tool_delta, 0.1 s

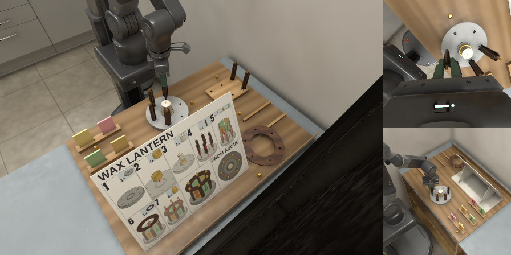R -99 621 630, 0 100 0, 14 0 -99, 15. Base. Camera 760, 1 83 56, 100 -1 0

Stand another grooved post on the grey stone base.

R500500503500500500493
